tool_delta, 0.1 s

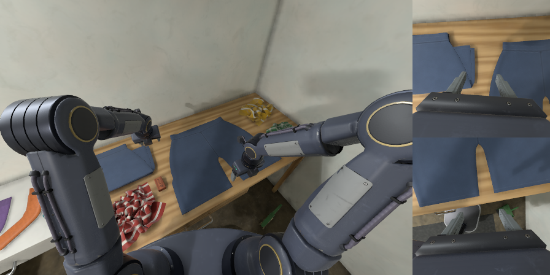R 158 624 332, -4 99 9, 92 0 40, 83. L -268 603 498, -14 92 37, 94 1 34, 69. Base. Head -6 49. Camera 1596, 0 76 65, 100 -1 0

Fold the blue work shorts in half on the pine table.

R513458516501503493496 L518523530501506498497 B500500500
